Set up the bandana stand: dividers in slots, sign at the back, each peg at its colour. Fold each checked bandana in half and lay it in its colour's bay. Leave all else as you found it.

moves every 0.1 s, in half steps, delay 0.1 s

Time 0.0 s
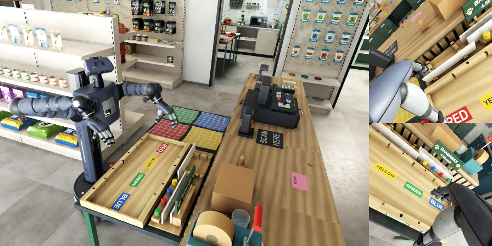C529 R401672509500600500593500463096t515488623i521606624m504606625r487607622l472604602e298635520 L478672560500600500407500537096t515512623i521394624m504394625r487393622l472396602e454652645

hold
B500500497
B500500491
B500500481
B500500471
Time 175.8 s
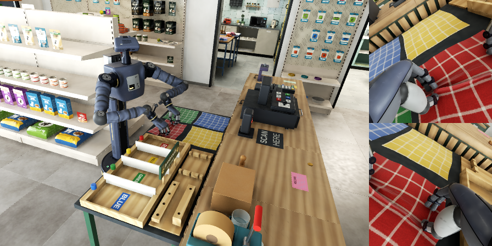C529 R472727623511598517592497461027t515526624i524568626m506569625r490541566l479539559e375680581 L488727660496598480408504540009t515467623i523445624m506443623r490459558l479459553e505682752

Rt500495501m500506502 Lr500500501
R500504500 Lt500499500
Lt500500501r500500501
Rm501504501 Lt500507501i500487501m500488501r500501503l500501503
Lm501486502
Rm500503501 Lt500509501i500489501m501485502
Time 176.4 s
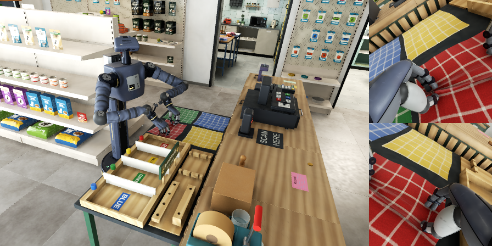C529 R472727623511598517592497461030t515524625i524568626m506570626r490541566l479539559e375680581 L489727660496598480408504540010t515467624i524443625m506441624r490459560l478460554e505682752

Rt500497500m500503501 Lt499508501m501489501r500500502l501500502
Lm500492501r500500502
Rt500498500m500502501 Lt499506501r500500502
Lm500498501r500500502l500500502
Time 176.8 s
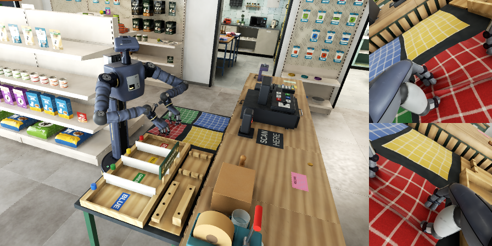C529 R472727623511598517592497461030t515524625i524568626m506570626r490541566l479539559e375680581 L489727660496598480408504540029t515473624i524432626m507427625r490459563l479460558e505682752

Rm500502500 Lm500499501r500500502
Rt499499500m500501500 L500504500m500501501
R500502500 Lm500502501
R500500500 Lm500502501
R500496500t500494500i500505500m500505500 Lm500503501
R500490500t500493500m500506500
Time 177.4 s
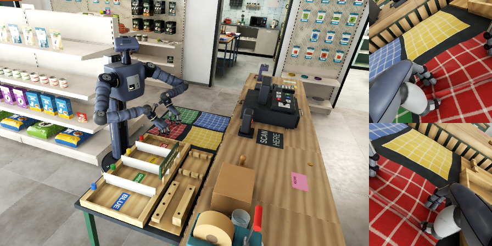C529 R472727623510598517592497461030t515524624i524568626m506570626r490541566l479539559e375680581 L489727660496598480408504540031t515476625i524432626m507428626r490459566l478460560e505682752

R498490501t500496500m500503500 Lm500503500
R493494503500500498500t500501500m500499500 Lt499501500m499504500
R489498504
R487498503499500498500 Lt499500500m499505499
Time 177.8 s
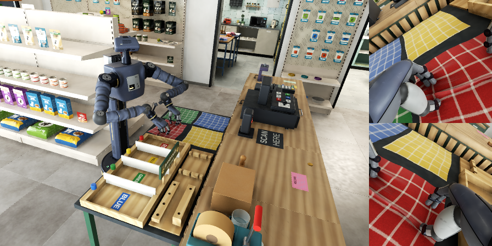C529 R471725623511598517592496461039t515520624i524573626m506574626r490541566l479539559e374679581 L489727660496598480408505540032t515478625i524432626m506429626r490459566l478460560e505682752

R487500503499500498500 Lt500498500m500505499
R489502504499500498500 Lt501497500m500506499
R491506502 Lm500505499
R496510501 Lt501498500
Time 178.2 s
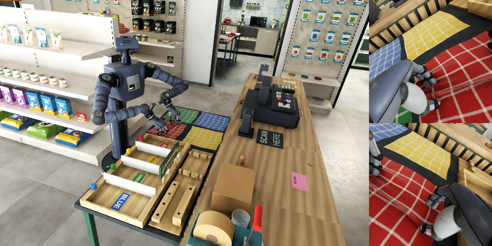C529 R468725624513598516592494461037t515521624i524573626m506573626r490541566l479539559e372679581 L489727660496598480408504540028t515476625i524432626m506433625r490459566l478460560e505682752

R500512500 Lm500501499
R500512500 Lm500498500
R500510500
R500512500 Lm500497501
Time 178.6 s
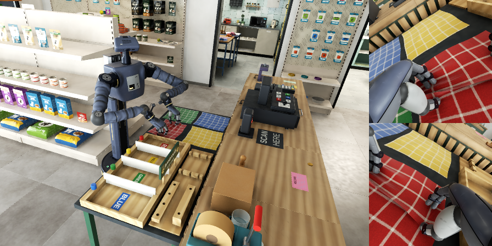C529 R468727624513598516592494461037t515521624i524573626m506573626r490541566l479539559e371680581 L488727660495598480408503540027t515475625i524432626m506434625r490459566l478460560e505681752

Lt500499499
R500514500
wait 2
Rt501495501i500504500m500504500 Lt500501501m500497501
Rt501484501i500513500m500512500
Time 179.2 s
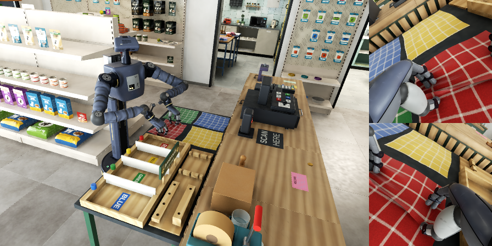C529 R468727624513598516592494461037t515521624i524573626m506573626r490541566l479539559e371680581 L488727660496598480408504540026t515474624i524432626m506433625r490459566l478460560e505682752

Rt501478500i500515500m500515500 Lm501497501
Rt501475499 Lm501497501
Rt501474498
R495514503t501475498 Lt500501500
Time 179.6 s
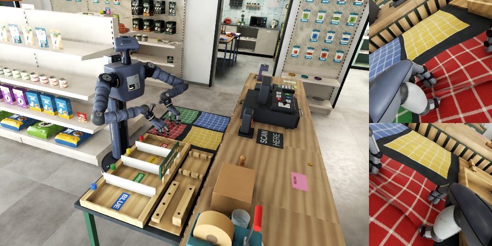C529 R469727623513598516592494461059t516514624i524588626m507588626r490541566l479539559e371680581 L489727660495598480408504540027t515474624i524432626m507432625r490459566l478460560e505682752

Rt500477498
Rt499481498
Lm500497501
Lt500502500
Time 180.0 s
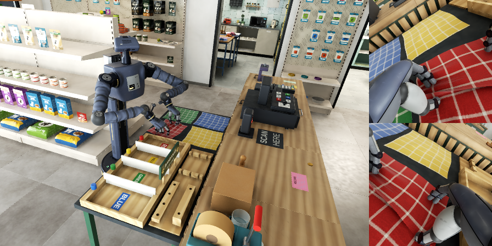C529 R469727624513598516592494461074t517500624i524589626m507589626r490541566l479539559e371680581 L489727660495598480408504540027t515474624i524432626m507432625r490459566l478460560e505682752

Rt497490498 Lm499497501
Rt497493498
Rt497495498
Rt497497499
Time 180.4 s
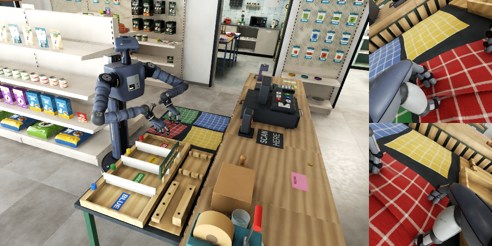C529 R469727624512598516592495461078t517496624i524589626m507589626r490541566l479539559e371680581 L488727660495598480408504540028t515475624i524432626m506432625r490459566l478460560e505682752

Rt497500499
Rt497502499
Rt497504499
R498508500t498504501m500499500
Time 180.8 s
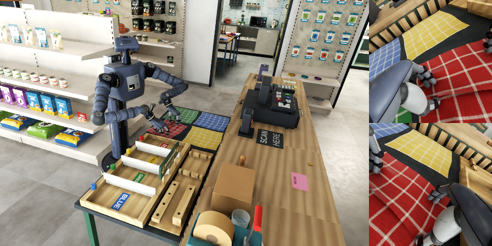C529 R468727624512598516592495461077t516497622i524589626m507589626r490541566l479539559e371680581 L488727660496598480408504540028t515475624i524432626m506432625r490459566l478460560e505682752

R499504498t499515502i499495500m500494499r500500498l500500499
R500498498t500523502i499491500m500490499r500500497l501500497 Lt500501501
R500492498t500527500i499489499m500489498r500500497
R500490500500502498500t501523498i500489499m500489498r500500497l501501497
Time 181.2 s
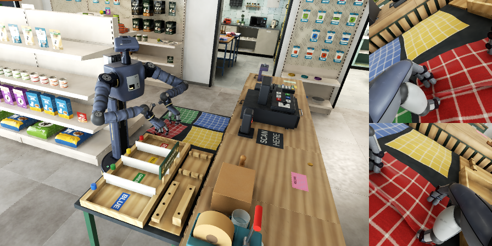C529 R468727624512598516592495461055t516512624i523582626m506582625r490540564l479539558e371680581 L488727660496598480408504540028t515475624i524432626m506431625r490459566l478460560e505682752

R496490501500504498500t499493500i501503500m500503501r500500502l500500502 Lm501498501
R491494504500506500500t499487501r500500502
R486498507500506500500l500500503
R483498510500506500500r500500502
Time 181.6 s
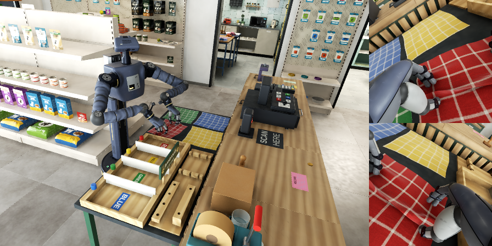C529 R466725625513598516591495458054t515513624i524582625m506582625r490540565l479539559e371680581 L488727660495598480408504540028t515475625i524432626m507431625r490459566l478460560e505682752

R484500508500508502500l500500501 Lt499501500
R484500508501508502500r500500501
R486500509501508502500
R486500509501506502500
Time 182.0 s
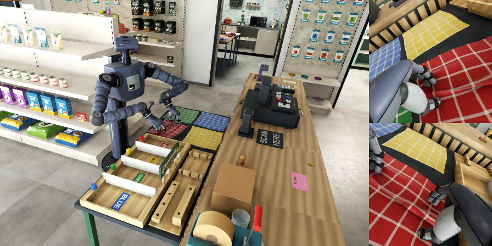C529 R463725626513598516588496453058t515510625i524583625m506583625r490540566l479539560e370681581 L489727660495598480408504540028t515475625i524432626m507431625r490459566l478460560e505682752

R488504507500506500500 Lm500499501
R493508504500504500500e498500500 L500506500t499501499
R497512503 L500508500
R500514500
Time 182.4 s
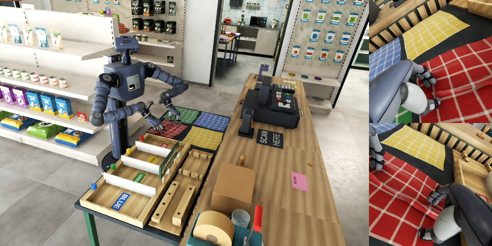C529 R461726628514598516587496450058t515510625i524583625m506583625r490540566l479539560e369682582 L489727660496598480408504540029t515475624i524432626m507431625r490459566l478460560e505682752

R500514500 L500508500500500500500t499500500
R500510498 L500510500m499498501
R500512500 L500510500500498500500t499499500
hold
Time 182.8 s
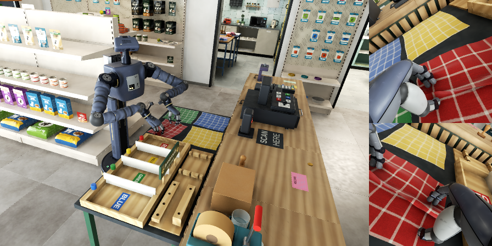C529 R460727628513598516587496450058t515510624i524583625m506583625r490540566l479539560e369682582 L489727660496598480408505540029t515475624i524432626m506431625r490459566l478460560e505682752

Lm500499501
R502512499 Lt500499501
hold
Rt500496500i500504500m500505500 Lt500505501i500495500m500494501
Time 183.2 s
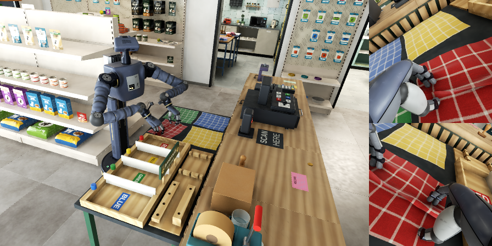C529 R460727628513598516587497450058t515510624i524583625m506583625r490540566l479539560e369682582 L488727660497598479408505539028t514475624i524432626m506431626r490459566l478460560e505682751

R502512499t500486500i500513500m500515500 Lt501515500i500486500m500484500
R505512497t500475498i500520500m500523500 Lt501525499i500482500m500475499
R505512497500498500500t500471495i500517499 Lt501528499m500476499
R502514500t501471492i500509498 Lt500528499m500483498
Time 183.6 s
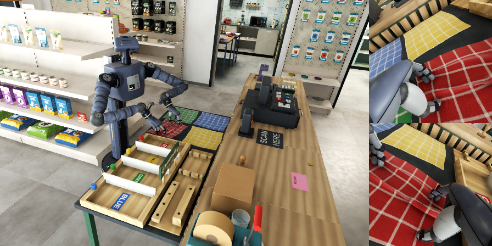C529 R462727627513598516587497450086t515500625i524601626m507601626r490540566l479539560e369682582 L489727660497598480408505539051t516480624i524417626m506413625r490459566l478460560e505682752

R500510500 Lt500526499m500501500
R503508497t500498499 Lt499522498m500507501
R507508496501498502500t501507504i500503499m500502500 Lt499499500i500503500m500504501
R507508496t501509504m499503500 Lt499482500i499507500m500504500r500500497l501500498
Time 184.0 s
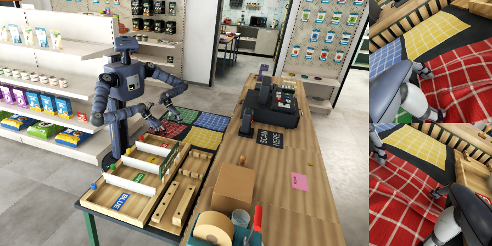C529 R462728627514598516587496451096t516479619i524602626m507604625r490540566l479539560e369683582 L489727660496598480408505539073t517499624i524413626m506409625r490459566l478460560e505682752

R507508496t499507503m499506500 Lt499472499i499510500m500507500
R509508496 L502510499500500500500t500474498i499509499m500508499r500500497l501500497
R510508494t498503501m500507500 Lt500479498i500506499m500506499r500500497
R510508492501498504500t498504501m500506500 L509510498500500498500t498510500i501490500m500497500r500500502l500500502
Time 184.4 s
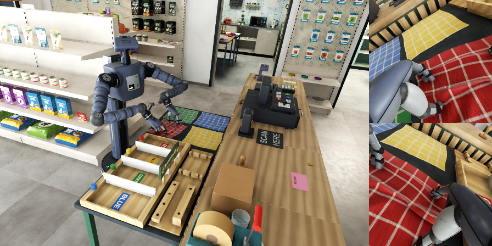C529 R463727627513598516587496452096t516485622i524604625m506605625r490540566l479539560e370683582 L488727660495598480408503539045t517480624i523424625m506416625r490459563l479460557e505682752

R510508492 Lt498520500m500495501r500501503l500500502
Rt499503501 Lt497523500m500494501r500500504
R507510496t499503501m499506499 Lt496522500m500498501l500500501
R508510494501498502500 Lt496520499
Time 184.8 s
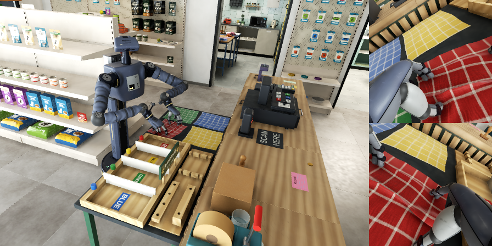C529 R464727626513598516588496452096t515487623i524604625m507605626r490540566l479539560e371682582 L489727660496598480408504539060t517487624i524413625m506412625r490460566l479460559e505682752

R510510494t500503501m499507499 Lt496518499m500501500
R510508494t500504501 L498510501502500500500t496516498
hold
hold
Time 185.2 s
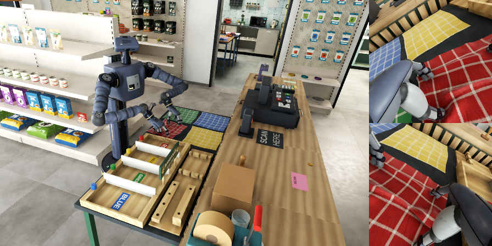C529 R465727625512598516588497453096t515487623i524604625m506607625r490540566l479539560e371682582 L489727660495598480408503539071t515499624i524413625m506412625r490460566l479461559e505682752

Rt500504501 Lt498506499
Lt498504499i500499500
Rt500504501 Lt498503499
Lt498502499
Rm500504500 Lt498501499
Lt498499500
Rt500504501 Lt498497500m500502500
Lt498495500
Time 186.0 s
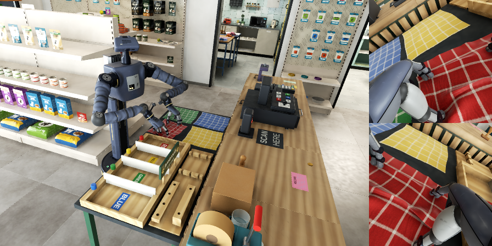C529 R465727625512598516588497453096t515488623i524604625m506607625r490540566l479539560e372682582 L488727660496598480408504539072t515500623i524413625m506411625r490460566l479461559e505682751

Rt500504500 Lt499495500
Lt499494500m499503500
Rm500503499 Lt499494500
Lt499494500m499504500
Rt500502501m499503500 Lt499494500
Rm499502500 Lt499493500
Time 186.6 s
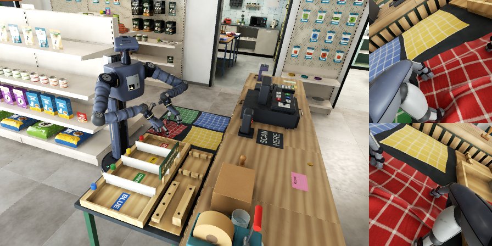C529 R465728625512598516588497453096t515491623i524604625m507607625r490540566l479539560e372682582 L488727660495598480408503539069t515496624i524413625m506411625r490460566l479461559e505682751

hold
Rt500501500 Lt499493500m500504500
Lt499493500
Lt499492501
Rm499502500 Lm500504501
hold
Lt500492500m500503500
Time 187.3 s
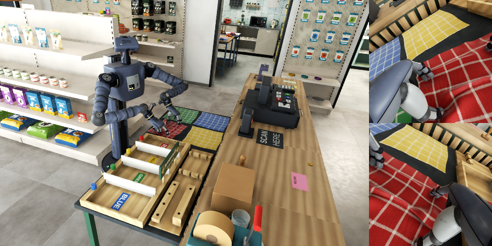C529 R466727625512598516588497453096t515491623i524604625m506607625r490540566l479539560e372682582 L488727660495598480408503539066t515494624i524413625m506413625r490460566l479461559e505682751

L504510499
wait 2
R503506497500500500500m500501500 Lm499502500
R500504498499500496500t501502501
R498502500497500493500m500501501 Lm499501500
R498502501496500493500m500499500
R493504504
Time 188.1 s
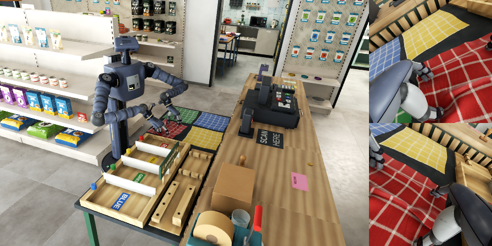C529 R465727625515598515588494453096t516491623i524604625m506608625r490540566l479539560e370682582 L488727660495598481408503540066t514494624i524413625m506414625r490460566l479461559e505682751

R488506507 Lt500492501
R488508509 Lm500500501
R486508509 Lt501492501
R483508510t501495499
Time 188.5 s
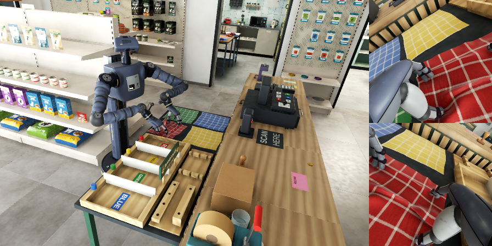C529 R464726626517598514588492453093t515497624i524604625m506607625r490540566l479539560e369683582 L488727660495598481408503540066t514494625i524413625m506414625r490460566l479461559e505682751

R485508511 Lt501492500m500499500
R488506509 L504508499
R488504507 L504506499
R493496504 L504498499m500499500
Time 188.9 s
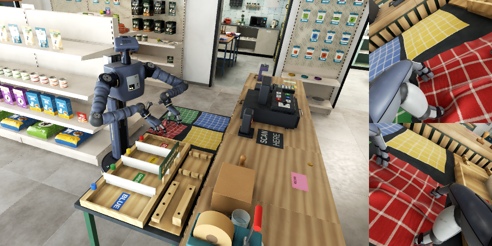C529 R461727628517598514588492453094t516496624i524604625m506607625r490540566l479539560e367683582 L488727660495598481408503540065t515493625i524413625m506414625r490460566l479461559e505682751

R498486501e501488494 L504488499
R500480500t500497499 L502482499t500499500
R500482502t499496499 L500482500t500505500
R500490500t499496500 Lt499507500
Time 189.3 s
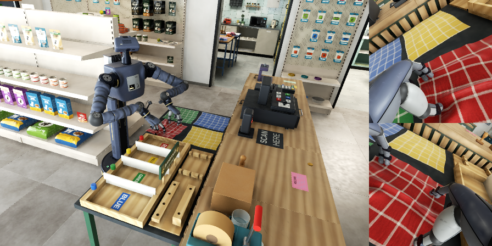C529 R460724629517598514588492453096t516492623i524604625m506607625r490540566l479539560e367682581 L489725660495598481408503539059t516487625i524413625m506413625r490460566l479461559e506681751

hold
hold
hold
hold
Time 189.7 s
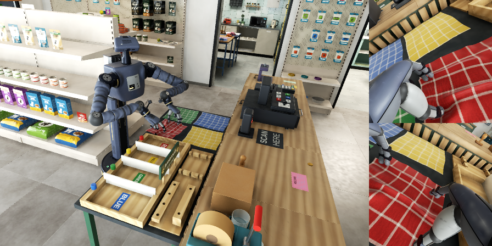C529 R460723629517598514588492453096t515488623i524604625m506607625r490540566l479539560e368681581 L489724660495598481408503539066t515493625i524413625m506413625r490460566l479461559e506681751

hold
Rt500512501i500492500m500491500 Lt500494500i500508500m500508500
R502500499t500516501i500488500m500488500 L500500500500502500500t500490500i500512500m500512500
R503500497500502500500t500514501i500488500m500488500 L500498502500504500500i500512500m500512500
R505498497t500512500i500489500m500488500 L500498502500504500500t500491500i500505500m500505500
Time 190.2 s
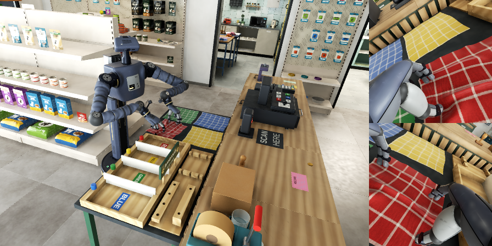C529 R460723628517598514588492453080t515501624i524594625m506597625r490540566l479539560e368681581 L488724660495598481408503540050t515487625i524422626m506422625r490460566l479461559e506681751

R504500499500502502500t500514500i500487500m500488500 L500498502500504500500t500492500i500505500m500505500
R505500497500502502500t500513500i500488500m500488500 L500498500500504500500t500497499m500503499r500500499
Rt500511500i500488500m500488500 L500498500500504498500t500498500m500503500r499500500
R503498497500502500500t500508500i500495500m500488500 L500500500500504498500t500494499i500503500m500502500
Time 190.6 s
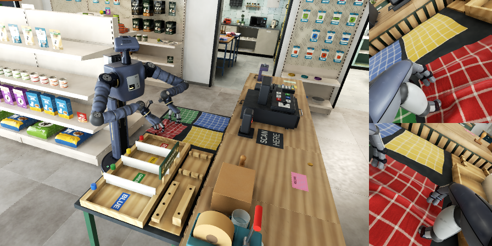C529 R461723628516598513587492452050t515516625i524579625m506582625r490540566l479539560e369681581 L488723660495598481410503543036t515479624i524428626m506428625r490460566l479461559e506680752

R505498497500504500500t500502500i500495500m500495500 L500500502500504500500t501486498i499506499m500506499r500500498l500500498
R505498497t500502500i500496500m500495500 L500498502500504500500t500499500i499500500m500501500r501500500l500501500
R505500497500502502500i500498500m500499500 L500498502500506500500t500504500i500498500m500499500
R505500497500502502500t500509498i499495499m500495499r500500498l500500498 Lr500500501
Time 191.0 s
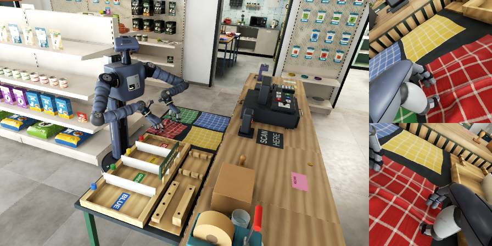C529 R462723627516598513586493450037t515521625i524572625m506573625r490540566l479539560e370682582 L488723660495598481411504546026t515472624i523431625m506431625r490460565l478461559e506679753

R505500497500502500500t500504499i500498499m500498499r500500499l500500499 L498498500499504498500
R503498497500504500500t501510498i500494499m500495499r500500498l500500498 L498498500499504498500
R503498497t500496501i500502501m500501501r500500501l500500501 L500500502500504500500
R505498497 L500500502500504500500
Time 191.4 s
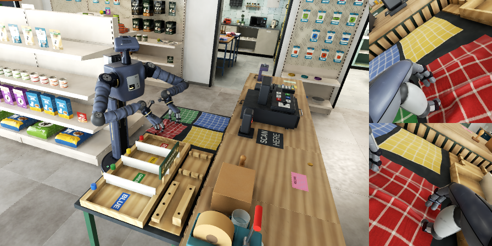C529 R463723627516598513585493448025t516528623i524568624m506569624r490540565l478539558e371682582 L488723660495598481413505549033t515477624i524429625m506429625r490460566l478461559e506679754

R505500497500502502500 L500498502500506500500
R505500497
R505500497500502500500 L500498500500504498500
R505500497500502500500 L500498500500504498500
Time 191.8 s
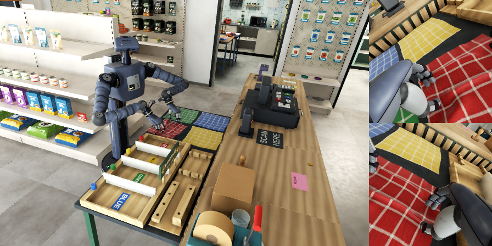C529 R464723626515598512585494447034t515522624i523571626m506571625r490540566l478539559e372682582 L488723661494598481414505551033t515477624i524429625m506429625r490460566l478461559e506678755

R503500497500504502500 L500498502500504500500
R503498497 L500500502500504500500
R502502499 L498502500500504500500
R502506499 L498506500
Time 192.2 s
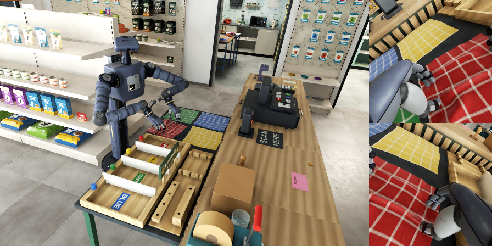C529 R465722625515598512584494446034t515522624i523571626m506571625r490540566l478539559e373682582 L488722661495598482416505554033t515477624i524429625m506429625r490460566l478461559e506678756

R500512498502502500500 L500510500500502500500
R500514500 L500512500
R500514500500500500500 L500512500
R500514500 L498514501
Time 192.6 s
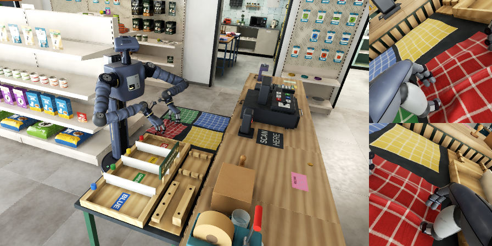C529 R465725625514598513583495445034t516522624i523571626m506571625r490540566l478539559e373683583 L488724661494598482417505555033t515477624i524429625m506429625r490460566l478461559e506679757

R500516500t499500500 L498514501
R500514500t499500500 L500514500e500500498
R500512500t499500500 L500510500
R500512500t499500500 L502510500
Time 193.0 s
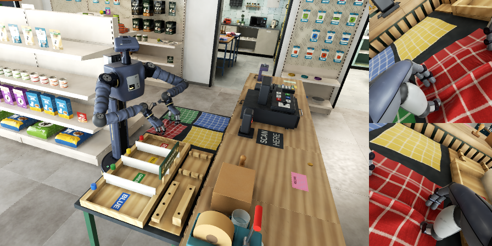C529 R465727625515598512583495445034t515522624i523571626m506571625r490540566l478539559e373684583 L488727661494598482417506555034t515477624i524429625m506429625r490460566l478461559e506679757

L502510499t500501501
R500512498 L502510499
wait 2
R500506498t499499501
R500498498 Lt500502501
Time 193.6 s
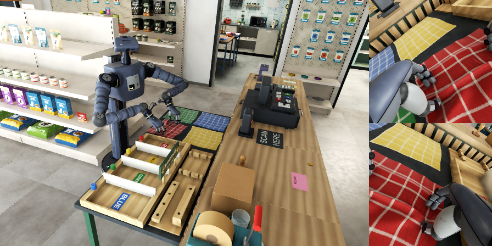C529 R465727625514598513583495445033t515523624i523571626m506571625r490540566l478539559e373684583 L488727661494598482417505555033t515477624i524429625m506429625r490460566l478461559e506679757

R502490499t499498501e503490497
R502482499t499494500i500504500m500504500e503486495
R500484500t500494500i500505500m500505500
R498490500 Lt500501500
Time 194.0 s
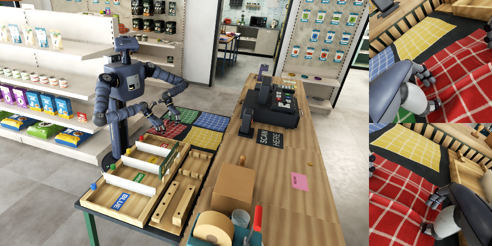C529 R465725625514598513583495445039t514520625i523573626m506574625r490540566l478539559e373683582 L488727661494598482417505555034t515478625i524429625m506429625r490460566l478461559e506679757

R500496500t501498500
R500500500
R500502502
R500504502
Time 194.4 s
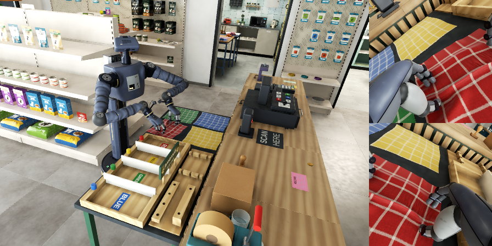C529 R464724625514598512583495445045t515517625i523576626m506576625r490540566l478539559e373682582 L488727661494598482417505555034t515478624i524429625m506429625r490460566l478461559e506679757

R500508500
R500514500
R500516500
R500516500
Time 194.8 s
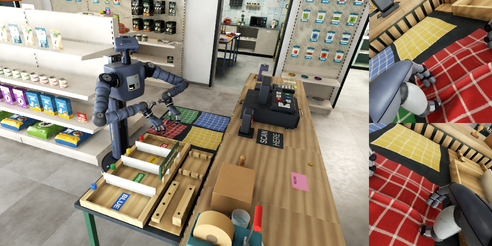C529 R464726626514598512583495445045t515517625i523576626m506576625r490540566l478539559e373683583 L488727661494598482417505555034t515478624i524429625m506429625r490460566l478461559e506679757

R500514498
R500514498
hold
Rt500501500
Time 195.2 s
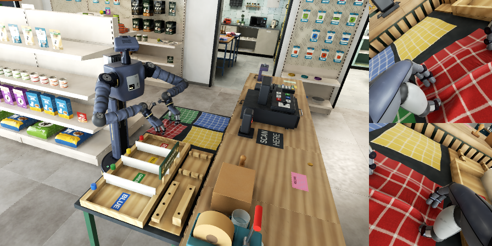C529 R464727626515598513583495445045t515517625i523576626m506576625r490540566l478539559e372684583 L488727661494598482417505555033t515477624i524429625m506429625r490460566l478461559e506679757

R502514499
Rt499500500
Rt500505500i500495500m500495500 Lt500497500i500504500m500504500
Ri500494500 Lt500496500i500505500
Ri500494500m500495500 L502512499499500498500t500496500i500505500m500504500
R500514498499500498500t500505500i500494500m500495500 L502512499t500496500i500505500m500505500
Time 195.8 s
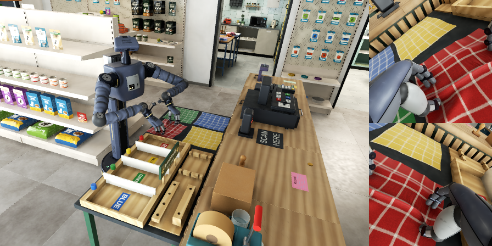C529 R464727626514598513584495445041t515517624i523572626m506573625r490540566l478539559e372684583 L487727661494598482417505555030t515476624i524432625m506432625r490460566l478461559e506679757

Rt500505500i500494500m500495500 Lt500495500i500505500
R502514499497500497500t500505500i500494500m500495500 L502512499499498498500i500505500m500505500
Rt500506500i500494500m500495500 Lt500494500i500505500m500505500
R503514497497502497500i500494500m500495500 L504512499499500496500t501498500i500505500m500505500
